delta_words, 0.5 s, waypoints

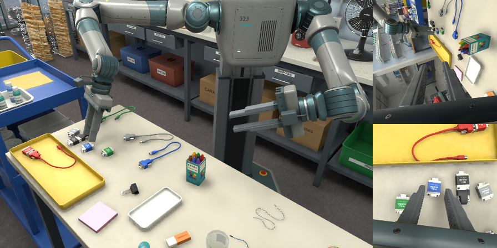R -348 625 899, -31 92 -23, -58 1 81, 41. L 135 446 706, -91 34 22, 31 93 -18, 32. Camera 680, 0 54 84, 100 0 0

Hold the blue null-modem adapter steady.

R right 2 down 7 away 1 ccw 2 L right 0
